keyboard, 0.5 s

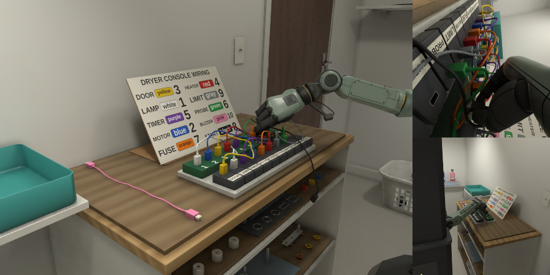R 180 335 1080, -56 71 42, -71 -15 -69, 3, tips 17 42 148, 21 73 150, 9 54 76, -13 52 68. Base. Camera 1267, 0 32 95, 100 0 0

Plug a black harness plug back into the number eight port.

> d3 s3 k4 l5 x3 thumb 0 -1 0 index 0 1 0
